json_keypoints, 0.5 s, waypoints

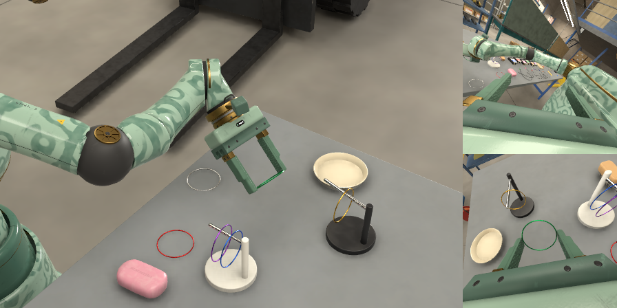R 621 -303 929, 39 -63 -67, -86 -51 -2, 67. L 372 70 1172, -21 -98 -7, -91 17 38, 110. Camera 343 -1181 1746, 18 75 -64, 97 -24 -1
{"right": {"points": [574.5, -226.9, 1010.3, 658.4, -280.5, 930.3, 583.2, -324.6, 928.6]}, "left": {"points": [397.1, 187.3, 1180.1, 312.7, 81.3, 1196.2, 431.1, 59.3, 1147.1]}}

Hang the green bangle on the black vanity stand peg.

{"right": {"points": [633.4, -216.2, 982.4, 729.8, -281.8, 931.7, 660.9, -329.8, 932.2]}, "left": {"points": [397.0, 187.3, 1180.0, 312.6, 81.3, 1196.2, 431.0, 59.3, 1147.2]}}
